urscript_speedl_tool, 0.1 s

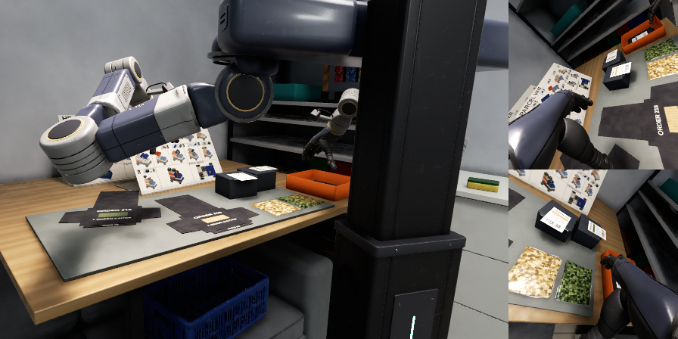R 218 209 1116, 0 100 0, -41 0 91, 96, tips 15 -36 107, 21 130 108, 4 130 109, -13 131 105, -30 123 86. L -251 139 990, 5 99 16, -31 17 -94, 96, tips 15 12 123, 21 -106 124, 4 -106 125, -13 -107 122, -28 -104 102. Base. Camera 363, 1 20 98, 100 -4 0

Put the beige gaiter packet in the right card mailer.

speedl(in_tool([0.176, 0.075, 0.130, 0.01, 0.00, -0.41]), a=5) # right
rq_move(0) # right
set_thumb([0.000, 0.000, 0.000]) # right
set_index([0.000, 0.000, 0.000]) # right
set_middle([0.000, 0.000, 0.000]) # right
set_ring([0.000, 0.000, 0.000]) # right
set_little([0.000, 0.000, 0.000]) # right
speedl(in_tool([0.000, 0.000, 0.000, 0.00, 0.00, 0.00]), a=5) # left
rq_move(0) # left
set_thumb([0.000, 0.000, 0.000]) # left
set_index([0.000, 0.000, 0.000]) # left
set_middle([0.000, 0.000, 0.000]) # left
set_ring([0.000, 0.000, 0.000]) # left
set_little([0.000, 0.000, 0.000]) # left
set_base([0.000, 0.000, 0.00])
